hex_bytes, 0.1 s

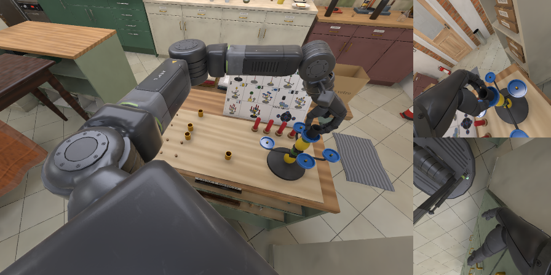R 245 721 -246, -47 48 -74, 42 86 30, 96, tips 15 -12 123, 24 105 124, 6 106 125, -10 40 66, -21 39 60. L 347 376 319, -1 100 0, -98 -1 22, 22, tips 14 -30 124, 24 -70 126, 6 -64 124, -10 -40 60, -21 -40 54. Base. Head 44 53. Camera 1455, 0 80 60, 100 0 0

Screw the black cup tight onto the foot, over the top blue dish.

8008008008008008000008008008008008008008008008008008008008008008007F87F97FD7EB801A39ED07FC80C80E8037F480D7FA7ED8128017F47F0800800800800800800800800
